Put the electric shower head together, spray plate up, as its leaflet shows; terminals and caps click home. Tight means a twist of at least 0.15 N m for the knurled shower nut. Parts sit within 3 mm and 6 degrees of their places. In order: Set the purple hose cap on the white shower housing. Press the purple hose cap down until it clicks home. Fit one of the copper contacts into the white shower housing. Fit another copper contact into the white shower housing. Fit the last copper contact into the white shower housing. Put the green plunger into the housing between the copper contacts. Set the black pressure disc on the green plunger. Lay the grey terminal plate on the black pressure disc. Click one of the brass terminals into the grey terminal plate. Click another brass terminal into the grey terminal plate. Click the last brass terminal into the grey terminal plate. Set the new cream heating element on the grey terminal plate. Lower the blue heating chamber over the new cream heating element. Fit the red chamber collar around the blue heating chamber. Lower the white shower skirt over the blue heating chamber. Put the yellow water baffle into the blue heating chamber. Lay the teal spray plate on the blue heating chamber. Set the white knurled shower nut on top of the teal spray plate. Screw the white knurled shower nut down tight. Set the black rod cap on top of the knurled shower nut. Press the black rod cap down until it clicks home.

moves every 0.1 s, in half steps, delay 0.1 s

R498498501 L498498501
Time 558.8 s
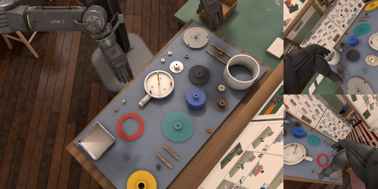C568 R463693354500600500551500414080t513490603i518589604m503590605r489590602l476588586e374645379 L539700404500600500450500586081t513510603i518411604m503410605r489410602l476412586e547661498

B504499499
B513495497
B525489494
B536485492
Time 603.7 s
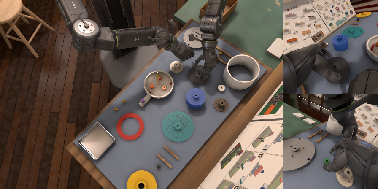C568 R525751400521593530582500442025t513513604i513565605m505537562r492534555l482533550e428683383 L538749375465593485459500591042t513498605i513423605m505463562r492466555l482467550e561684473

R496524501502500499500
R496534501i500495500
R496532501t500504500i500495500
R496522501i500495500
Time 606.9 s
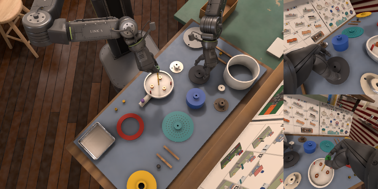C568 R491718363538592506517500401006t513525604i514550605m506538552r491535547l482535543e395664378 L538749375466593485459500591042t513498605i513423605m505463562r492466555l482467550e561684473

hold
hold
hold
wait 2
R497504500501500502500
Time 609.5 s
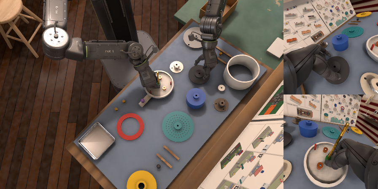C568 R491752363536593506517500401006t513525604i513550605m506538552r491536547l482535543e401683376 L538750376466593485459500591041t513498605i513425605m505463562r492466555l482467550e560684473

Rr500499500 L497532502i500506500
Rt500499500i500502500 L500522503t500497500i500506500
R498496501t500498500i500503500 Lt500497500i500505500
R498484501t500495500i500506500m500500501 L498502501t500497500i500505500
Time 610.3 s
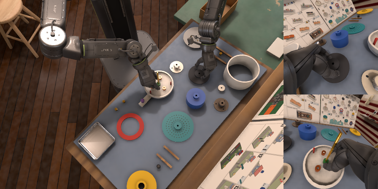C568 R490747361536593506517500401024t513514604i513564605m506537557r492534551l482534545e399681376 L538755376466593484458500591027t513490605i513438605m505463562r492466555l482467550e560687472

R465414444m500500504r500500502e459448506 Lt499495500
R462410436l501499503 Lt499495500
R461408435m500500502r500500502 L498498501t499495500
R460412437r500500502 L496484501t499495500
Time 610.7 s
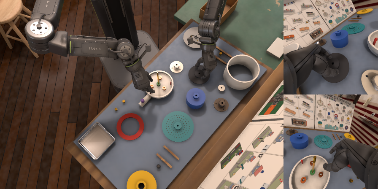C568 R484730350536593506517500401024t512514604i512565605m506536562r492534554l482533549e390670377 L537755376466593484458500591023t513486605i513436605m505463562r492466555l482467550e560687472

R465420444 L492464499t499495500
R472436456r500500501 L475442496500502500500t500499500i500502500
R480452470 L454428492500506500500t501495499i501507499m500500499r500500499l500500499
R488472484e500486503 L430416487500508500500t501491498i501512498m500500497r500500498l500500498e488458477
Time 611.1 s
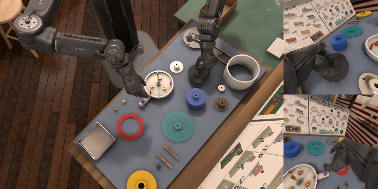C568 R479719342536593507517500401024t512514604i512565605m506536563r492534555l482533550e386667378 L535749375466593484458500591021t513483605i512436605m505463562r492466555l482467550e560685473

R492488493 L417408483500510500500t501488497i501512498r500500497e484452469
L410404480500510500500m500500497l500500498e478450461
L407402480500510500500t501487498i502512498m500500497r500500498l501500498
L406402478500510500500t501488498r500500498
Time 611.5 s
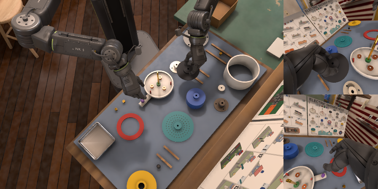C568 R478717340536593506517500401024t512514604i512565605m506536563r492534555l482533550e385665379 L521733371465593486464500593019t513482604i512437605m505463559r492467553l482467548e558677468

L406404481500510500500m500500497r500500498l500500498
L407418480500508500500
L408438481500508500500m500500498r500500498l500500498e460468450
L414470479m500500498r500500498e457476450
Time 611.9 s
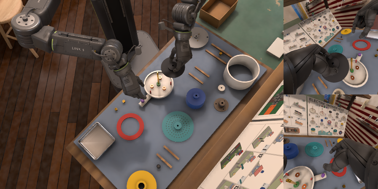C568 R478717340536593506517500401024t512514604i512565605m506536563r492534555l482533550e385665379 L503717367465593489469500595019t513482605i513438605m505463555r492467550l482467545e551668459

L423496481
L442518486
L464526492m500499499r499499499l500499499
L484522499
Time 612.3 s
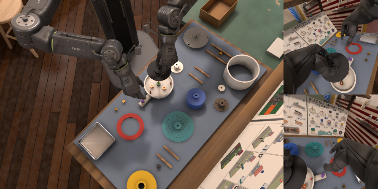C568 R478717340536593506517500401024t512514604i512565605m506536563r492534555l482533550e385665379 L492718363465593489470500595019t513482605i513438605m505463554r492466549l482467544e546667452

hold
L500502503
Lr500499499l500499499
hold
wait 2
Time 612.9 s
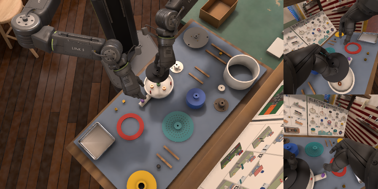C568 R478717340536593506517500401024t512514604i512565605m506536563r492534555l482533550e385665379 L492719363465593489470500596020t513482605i513438605m505462553r491465547l482465543e546668451

L502498503
R502498503 L504498505
hold
Lt502488497r500499500
hold
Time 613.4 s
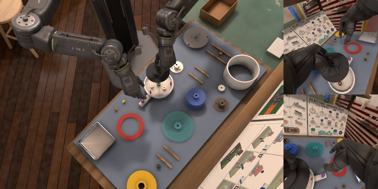C568 R478717340536593506517500401024t512514604i512565605m506536563r492534555l482533550e385665379 L492719363465593489470500595020t513482605i513438605m505462553r491465547l482465543e546668452

hold
L497504502503500500500
L494510502506500501500
L497522502
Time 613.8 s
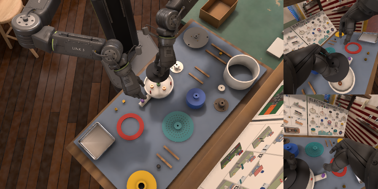C568 R478717340536593506517500401024t512514604i512565605m506536563r492534555l482533550e385665379 L492719363465593489470500595020t514482604i513438605m505462553r492464547l482465543e546668451

L497534502
L500556503
L500574503e496536488
L500590503
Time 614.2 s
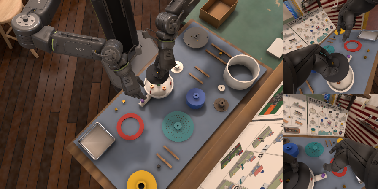C568 R478717340536593506517500401024t512514604i512565605m506536563r492534555l482533550e385665379 L491725363464593491470497595020t514482604i513438605m505462553r492464547l482465543e545671450

L500594503
L500586503
L500572503
L500550503
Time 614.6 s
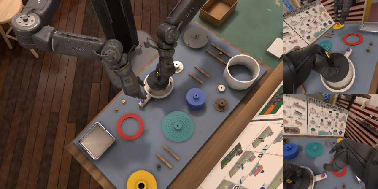C568 R478717340536593506517500401024t512514604i512565605m506536563r492534555l482533550e385665379 L492743363464593492471497596020t514482604i513438605m505462553r492464547l482465543e545682448

L500532503
L500516503
hold
hold
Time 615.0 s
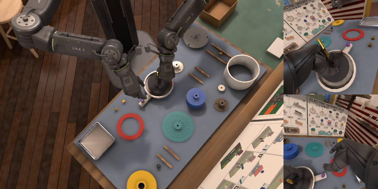C568 R478717340536593506517500401024t512514604i512565605m506536563r492534555l482533550e385665379 L492748363464593491470497595020t514482604i513438605m505462553r492464547l482465543e544685448

hold
Lt501494499i500506499
Lt499500500i500501500
Lt500501500i500499500
R501496504 Lt500501500i500498500
R502484506500498500500 Lt500502500i500498500
R504472509500492500500 L500496503t500503500i500497500
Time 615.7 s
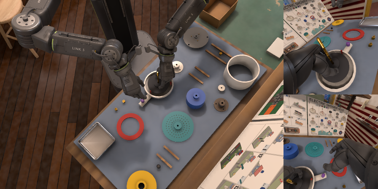C568 R478717340536593506517500401024t512514604i512565605m506536563r492534555l482533550e385665379 L491748363464593491470498595022t514484604i513436605m505462553r492464547l482465543e544685448

R513470520500488500500 L502482503t500507500i500493500m500501503r500500502l500501503e502484499
R524478535500484500500 L508464504t499506500i499493500m500501506r500501503e502472503
R539500555500482500500 L528448504i499497500m500501506r500502504l500501505
R553520573500480500500 L552440506m500500505r500501505
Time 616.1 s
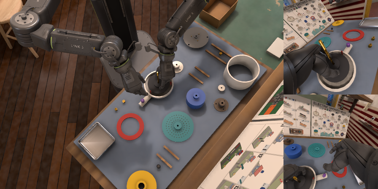C568 R481712344536593509524500403024t512514604i512565605m506536563r492534555l482533550e386663379 L492745364464593491470498595032t513490605i513429605m505463557r492465550l482466545e545681449

R563536587500478500500e542508493 L579432508m500500503r500500503
R570542595500476500500e552510493 L600428510m500500502r500500503l500500501
R572544601502474499500e561510494 L611424511l500500501
R572544601502474499500 L614424512m500500501
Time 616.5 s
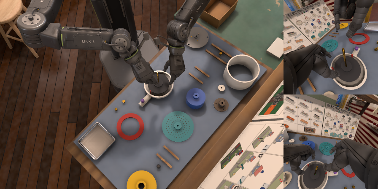C568 R490717357534593513535500406024t512514604i512565605m506536563r492534555l482533550e392664378 L504735365464593491470498595032t513491604i512429605m505464561r492466554l481466548e550676455

R572544601502474499500 L611424511r500500501
R570544600500474500500 L606430510l501501501
R570544600500474500500 L586442511
R570544600499474498500e578528507 L563458507
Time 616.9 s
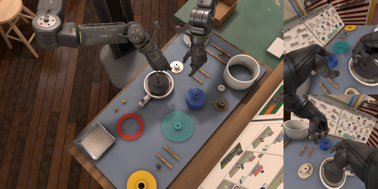C568 R503725375532593519549501413024t512514604i512565605m506536563r492534555l482533550e403667378 L524722367464593491470498595032t513491604i512429605m505464562r492466555l482467549e556672465

R570544600500476497500e581528511 L534476505
R569544601502474499500e582530516
R568544599502476499500e587532522
R569544598500474500500e585536526
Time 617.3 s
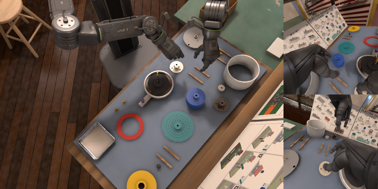C568 R516734394528593524563501423024t512514604i512565605m506536563r492534555l482533550e421673381 L532717368464593491470497595032t513491604i512429605m505464562r492466555l482467550e557671468

R569544598499474498500e584538532
R569544598500474497500e583536537
R567542595500476497500e576552538
R561538587502478499500e562572536
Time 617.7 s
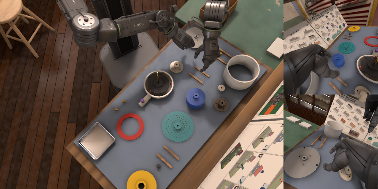C568 R529743412524593528575500433024t512514604i512565605m506536563r492534555l482533550e435680387 L532717368464593491470497595032t513491604i512429605m505464562r492466555l482467550e557671468

R547530569500484500500e543580530 L496498501e498496497
R532522549499488498500e528570524
R516510528e514544515
R505504514
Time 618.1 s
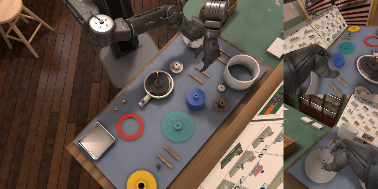C568 R537748424521593530581501441024t512514604i512565605m506536563r492534555l482533550e441691392 L532717367464593491470498595032t513491604i512429605m505464562r492466555l482467550e557670468

hold
hold
hold
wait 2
R494498499 L496498501
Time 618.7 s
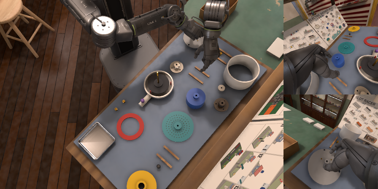C568 R537748425522593530581500442024t512514604i512565605m506536563r492534555l482533550e442692392 L532717368464593491470498595032t513491604i512429605m505464562r492466555l482467550e557670468

hold
hold
L496498501
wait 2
R497510500t500505500i500495500e496522501
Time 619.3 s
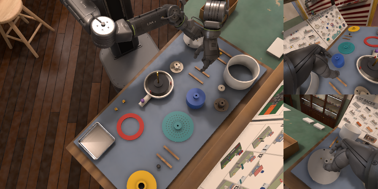C568 R537748424522593530581500442024t512514604i512565605m506536563r492534555l482533550e441692392 L532717367464593491470498595032t513491604i512429605m505464562r492466555l482467550e557670468

R496524501502498499500e495542504
R496534501i500495500e492558506
R497534502t500504500i500495500e492558509
R498522501500500500500i500495500e494548509
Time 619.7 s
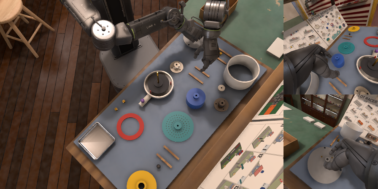C568 R537753424522593531582500442016t513519604i512559605m506536563r492534555l482533550e440700393 L532717367464593491470497595032t513491604i512429605m505464562r492466555l482467550e557671468

R498510501t500503500i500495500e496534508
Rt500504500i500495500e494526505
Ri501495500
Rt500504500i501494500
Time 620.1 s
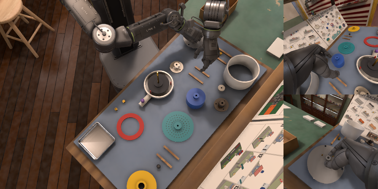C568 R537755424521593531582500442009t513523604i513553606m506536563r492534555l482533550e439704394 L532717367464593491470498595032t513491604i512429605m505464562r492466555l482467550e557670468

Rt500504500i501494500
Rt500504500i501494500
Rt500503499i500496498
Rt501508498i501492497m500500498r500500499l500501499
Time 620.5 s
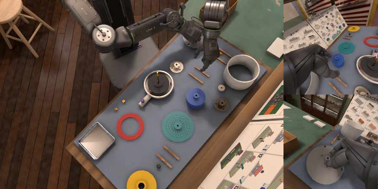C568 R537754424522593531582500442006t513524605i514549606m506536563r492534555l482533550e439705394 L532717367464593491470498595032t513491604i512429605m505464562r492466555l482467550e557671468

R498496501t501512496i502488495m500500497r500500497l500500498e500508503
R496484501i502489496e497512502
R492468496t501513496i502488495m500500497r500500498l501500498e492512499
R482456483t500508498i501492497r500500498l501501498e480500487
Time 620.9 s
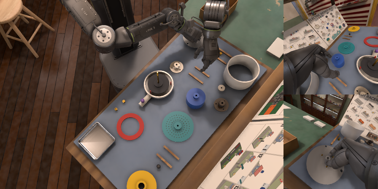C568 R537752424521593531582500442004t513526604i514548605m506536559r492534552l482533548e438707394 L532717367464593491470498595032t513491604i512429605m505464562r492466555l482467550e557671468

R469452466t500505499i500495499m500500497r500500498
R453448445t500507498i501493498r500500498l500500498
R440444427t500508498i501492497m500500497r500501498l500500498
R432440416t501509498i502490497
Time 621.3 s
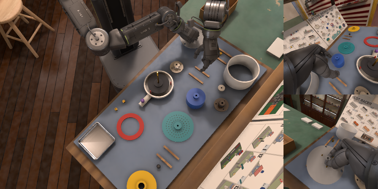C568 R530744416522593531581500442004t513525604i513549605m506537556r492534550l482533545e430704388 L532717367464593491470498595032t513491604i512429605m505464562r492466555l482467550e557670467

R428440411t501511497i502490496m500500498r500501498l500501499e421458455
R428438411500498500500t501512497i502489496m500501498l500501499
R428438411t501513496i501488495
R428436411r500501499l500501499
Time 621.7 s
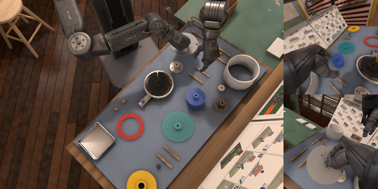C568 R520735402522593531582500442004t513526604i514548605m506537554r492535548l482534544e420699382 L532717367464593491470497595032t513491604i512429605m505464562r492466555l482467550e557671468

R427438410i502489496m500500499
R425438411
R427438413e429464489
R428438411
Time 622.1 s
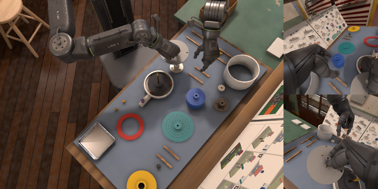C568 R508724386522593531582500443004t513526604i513548605m506538553r492536548l482535543e406693377 L532717367464593491470498595032t513491604i512429605m505464562r492466555l482467550e557671468

R429438413
R433446418500498500500
R440458427
R452484443
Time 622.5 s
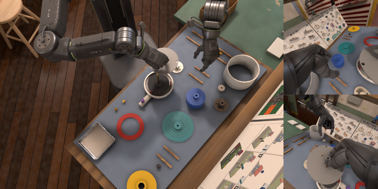C568 R495713369522592531582500443004t513526604i513548605m506538553r492536548l482535543e392687376 L532717367464593491470498595032t513491604i512429605m505464562r492466555l482467550e557671468

R466510458
R479530476
R489538488t501508498i501492498r499501499
R495528496t501505499i501495499m500500501r499500500
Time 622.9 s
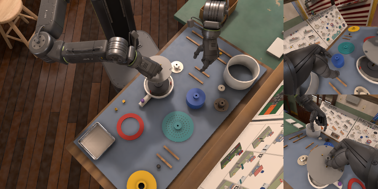C568 R491717363521592531583500444004t513526604i513549606m506538553r492536547l482535543e389689377 L532717367464593491470497595032t513491604i512429605m505464562r492466555l482467550e557671468

Ri501494498m500500502r500500501l500499501
Rr500499502
Rm500500502l501499502
hold
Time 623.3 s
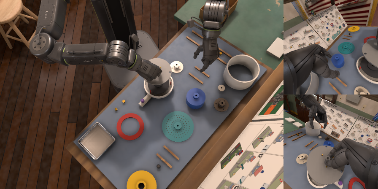C568 R491719362521593531583500444005t513525605i513549606m506537554r492535549l482534544e389690377 L532717367464593491470497595032t513491604i512429605m505464562r492466555l482467550e557671468

hold
hold
hold
R501498504
hold
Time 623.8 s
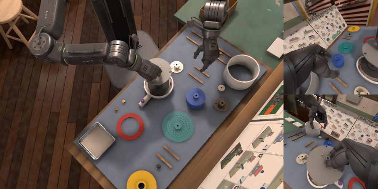C568 R491719363521593531582500443005t513525605i513549605m506537555r491535549l482534545e389690377 L532717367464593491470497595032t513491604i512429605m505464562r492466555l482467550e557671468

hold
hold
hold
R500500500500490500500
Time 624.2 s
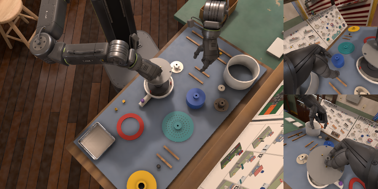C568 R491719363521593531582500443005t513525605i513549605m506537555r491535549l482534545e389690377 L532717367464593491470497595032t513491604i512429605m505464562r492466555l482467550e557671468

R502502499502480499500
R503506498502480499500
R502512499500486500500
R500524500e506508501
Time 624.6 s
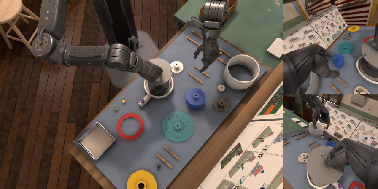C568 R491720362518592534587500451005t513525605i513549605m506537555r491535549l482534545e390691377 L532717367464593491470497595032t513491604i512429605m505464562r492466555l482467550e557671468

R498538501e501512502
R498558501500500500500
R498576501
R498586501
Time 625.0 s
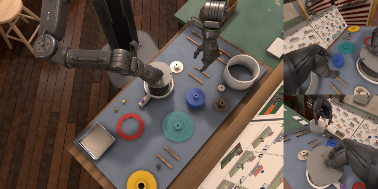C568 R491727362518592534588500453005t513525605i513549605m506537555r491535549l482534545e391693377 L532717367464593491470498595032t513491604i512429605m505464562r492466555l482467550e557671468

R497584502
R497568502
R498550504
R500532503
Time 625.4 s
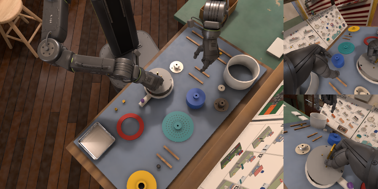C568 R491742362518592534588501453005t513525605i513549605m506537555r491535549l482534545e390701378 L532717367464593491470497595032t513491604i512429605m505464562r492466555l482467550e557671468

R500522503
R498512501
hold
hold
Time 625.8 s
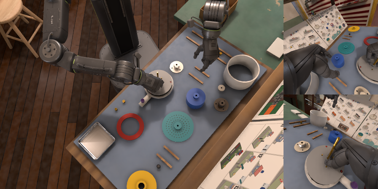C568 R491745362518592534588501453005t513525605i513549605m506537555r491535549l482534545e391703379 L532717367464593491470498595032t513491604i512429605m505464562r492466555l482467550e557671468

hold
Rt499507498i500495499r500500501 Lt500502500i500498500
Lt500508501i500491501
Lt500514500i500485500
Lt500516499i501486498
Lt500511498
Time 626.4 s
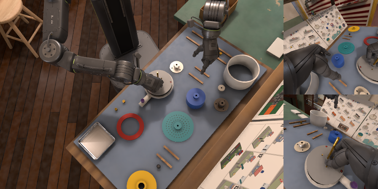C568 R491745362518592534588500453005t513525604i513549606m506537555r492535550l482534545e391703379 L532717367464593491470498595050t513502605i512417606m505464562r492466555l482467550e557671468

Li500496499
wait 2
Rt500504499i501496499 Lt500498501i500502501
Rt500501500i500498500 Lt500492501i500508501
Rt500499500i500501500 Lt500490498i500511496
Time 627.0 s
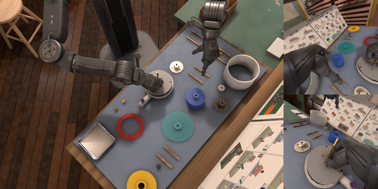C568 R491745362518592534588500453005t512525604i513549606m506537555r492535550l482534545e391703379 L532717367464593491470498595059t513509604i513413604m505464562r492466555l482467550e557671468

Rt500499500 L496498501t500489494i500512491
R500502503t500498500i500502500 L482498496499502498500i500511487
R500498503t500498500i499503500 L460498490498506497500i501510491
R496484501t500494500i499508500m500500501r500500501l500500501 L430498480497510492500i501510495
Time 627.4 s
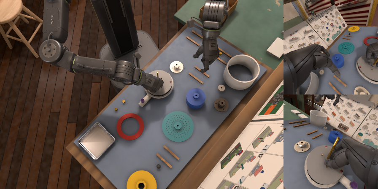C568 R491745362518592534588500453007t513523605i513550606m506538556r492535550l482534545e391703379 L530717367465593491471498596032t516491604i513430594m505464562r492466555l482467550e556670466

R492466496t500492500i499512499m500499503r500500502 L404498472496514491500t499503489i501510499
R478454484t500496500i500508499m500499503r500500502l500500501e486474495 L385498467496518488500t499499488i500505500e453484435
R460452470t500501500i500502500m500499503l500500501 L372498464495520486500t500491491i500503500e444482429
R437452450m499500504r500500502l500500501 L369498463493520488500t501489495e436484425
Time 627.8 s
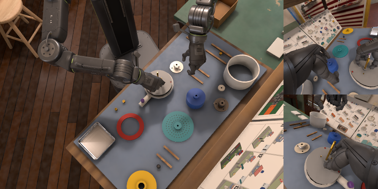C568 R489740360518592534588501453018t512517605i512560605m506536558r492535552l482534547e388699378 L514717361469595492480501598028t513493594i514440592m505464562r492466555l482467550e550668456

R419450433l500500501 L367496463493520488500t501489498e430486427
R409446423t500501500r500500502l500500501 L367498463493520488500t500501499i501503499
R405444421l500500501 L368498462493520488500t500501499i501505498m500500498r500500498l500500499
R405444421l500500501 L368498462493520488500t500499500i500500501m500500501r500501500l500500501
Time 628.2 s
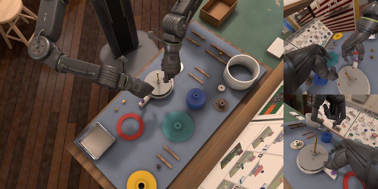C568 R476731348518592534588500453016t513520605i513559606m505536562r492535554l482534548e380696378 L492717354476597493492506600019t514484590i514442591m505464562r492466555l482467550e537666444

R404446422r500499501 L372500464493520488500t500498500i499498501m500500501r500500501l500500501e405500437
R408446424 L383506468493518488500t500497500r500500501e409506446
R414448429 L399516476494516489500t501497500e418514454
R431458442l501500501 L419538486495510494500t500498500e435528464
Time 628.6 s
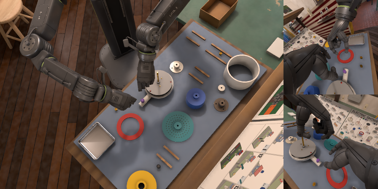C568 R460722334518592534588500453015t513520605i513559606m505536562r492534555l481534549e377692379 L470718346483598492504509600017t514482590i514442592m505464563r492466556l482467551e522667433

R451470459 L437564493
R474482479l500499501 L450592500497502500500e465570477
R490490493e508494497 L458610504e473602480
Re508498497 L462618509e478624487
